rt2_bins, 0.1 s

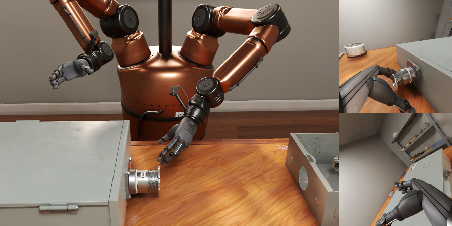R 497 -258 292, 95 32 5, 32 -94 -11, 81, tips 13 -10 103, 18 89 104, 3 90 105, -11 90 102. L 581 -21 101, 1 -71 -71, -100 -1 0, 81, tips 13 11 103, 20 -89 104, 4 -83 106, -8 -34 55. Camera 1448 -24 634, -90 3 -44, 3 100 0

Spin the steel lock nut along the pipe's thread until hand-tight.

0 128 128 128 128 128 128 0 128 128 128 128 128 128 128 128 128 128 128 128 142 127 121 128 128 128 0 128 128 128 128 128 128 129 126 128 128 128 128
